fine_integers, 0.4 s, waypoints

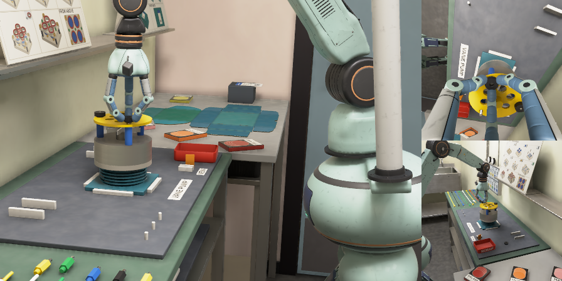R 478 190 192, 0 1 -100, 97 -22 0, 20, tips 0 -18 146, 15 9 146, -16 9 146. Base. Camera 67 1431 465, 17 -95 -24, -98 -18 3
47766,18979,19216,-24560,-19557,-112,2006,0,-1804,14627,1518,909,14585,-1588,920,14627,0,0,0

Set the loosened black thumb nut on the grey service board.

47766,18979,19416,-12970,-28709,-55,508,0,-667,14116,179,59,13843,-89,2,13791,-45,-49,3
